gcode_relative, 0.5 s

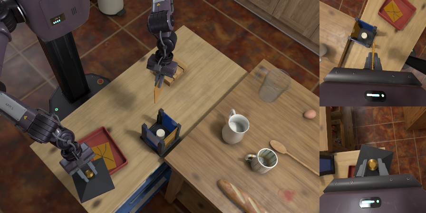R 718 -298 250, 48 3 -87, 7 -100 0, 29. L 603 131 311, 14 -26 -95, -90 -44 -1, 4. Base. Camera 1083 -335 1353, -33 34 -88, 65 76 5

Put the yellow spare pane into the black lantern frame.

T1 G91 G1 X0.2 Y-1.0 Z-0.4 A0.0 B0.0 C0.0 S0.1
T2 G91 G1 X40.8 Y-67.6 Z-25.8 A0.9 B1.2 C-17.6 S0.0
